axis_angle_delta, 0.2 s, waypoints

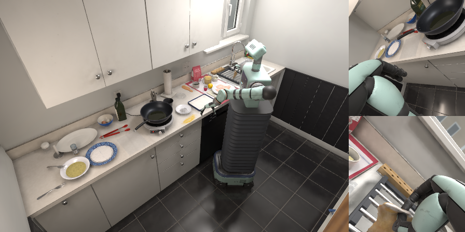R -30 -750 126, 20 -22 -95, 58 -75 30, 0, tips 16 27 90, 17 36 89, 6 38 52. L 395 361 333, 0 0 -100, -100 0 0, 81, tips 13 10 103, 18 -89 104, 3 -89 105. Base. Camera 561 1630 1322, 6 -78 -62, -100 -4 -3

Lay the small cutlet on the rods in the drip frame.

right position: -4.1 2.8 -5.0; rotation: 0.10 0.15 0.98 14.8; thumb: 0.0 1.0 -0.6; index: 0.2 -0.8 -0.6
left position: 0.0 0.0 0.0; rotation: -0.84 0.54 -0.11 0.1
base: 0.0 0.0 0.0
